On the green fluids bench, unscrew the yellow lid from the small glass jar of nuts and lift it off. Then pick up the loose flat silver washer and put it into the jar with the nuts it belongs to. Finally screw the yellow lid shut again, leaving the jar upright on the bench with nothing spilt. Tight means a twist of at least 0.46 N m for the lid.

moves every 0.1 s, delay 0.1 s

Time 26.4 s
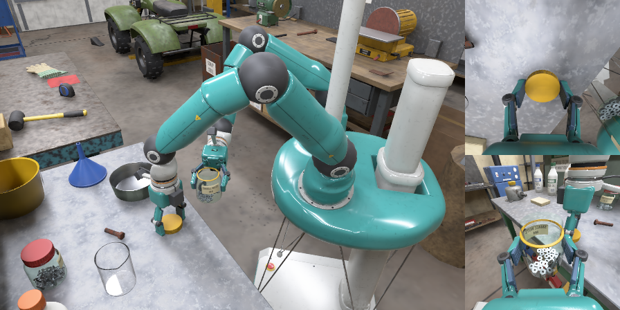C534 R484644427486521403401501514070e518570512 L460659407500600500563500578060e515555397

L501499500500500500490
L501499500500500500490
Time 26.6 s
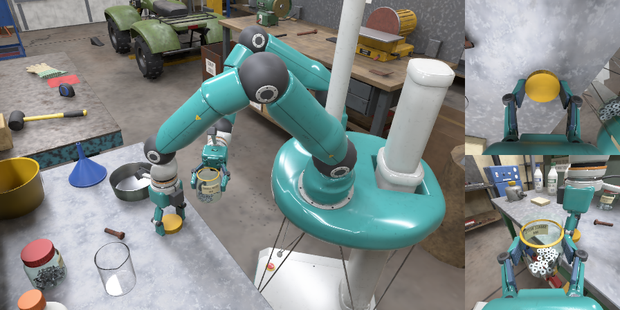C534 R484644427486521403401501514070e518570512 L460659407500600500563500578060e515555397

hold
hold
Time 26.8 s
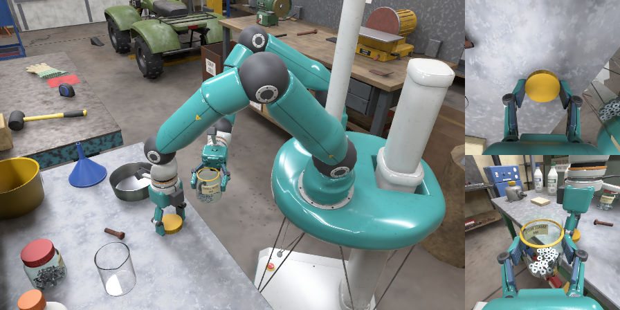C534 R484644427486521403401501514070e518570512 L460659407500600500563500578060e515555397

hold
hold
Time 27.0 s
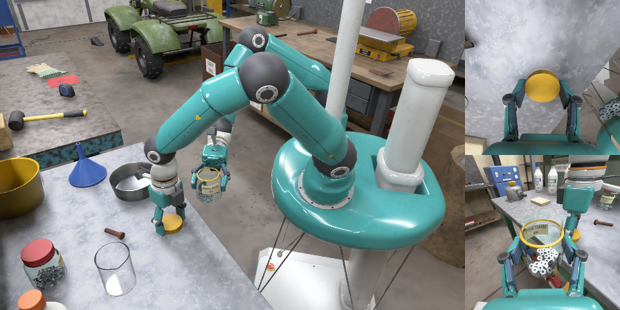C534 R484644427486521403401501514070e518570512 L460659407500600500563500578060e515555397

hold
hold
